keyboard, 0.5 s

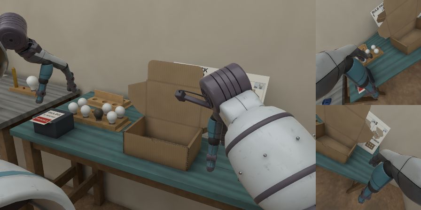R 182 399 647, 0 100 0, 49 0 87, 119, tips 21 -14 152, 30 130 154, 6 130 155. L -347 342 919, 0 100 0, -49 0 -87, 119, tips 22 14 152, 33 -129 154, 9 -130 154. Base. Camera 561, 1 38 92, 100 -3 0

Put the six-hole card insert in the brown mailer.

R> d5 r4 w6 i8 j4 x18 thumb 0 12 1 index 0 -12 1 middle 0 -12 0 L> d11 f7 w47 x18 thumb 0 -11 1 index 0 15 1 middle 0 12 0
